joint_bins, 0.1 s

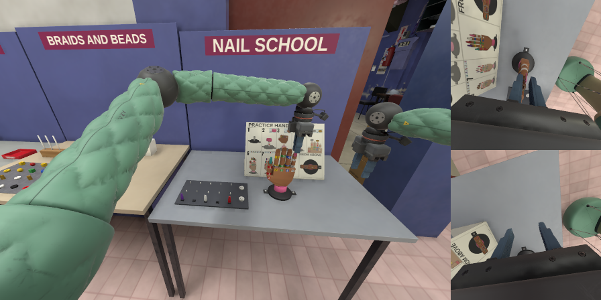R joints 107 47 -101 98 -79 90 -56, 811 -265 181, 0 0 -100, -97 -25 0, 53. L joints 114 21 -105 89 113 -85 -11, 805 -31 235, -1 0 -100, -96 -27 1, 14. Torso joints 487. Camera 145 31 521, 84 32 -44, 35 -94 0

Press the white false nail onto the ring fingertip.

128 128 128 128 128 128 128 122 130 132 128 132 129 127 128 33 129
